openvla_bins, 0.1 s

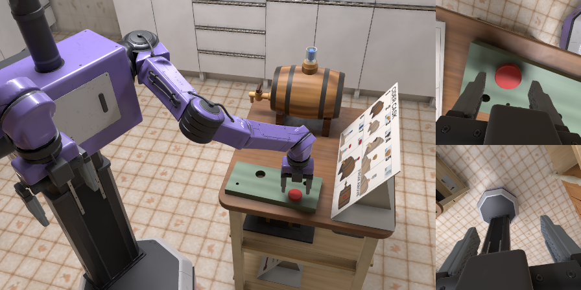R -273 99 746, 7 73 68, -67 54 -51, 94. L 252 140 1334, 7 73 68, -98 -6 17, 66. Base. Camera 1098, -7 -73 -68

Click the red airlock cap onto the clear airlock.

128 128 128 128 128 128 255 128 133 132 128 128 128 180 128 128 128
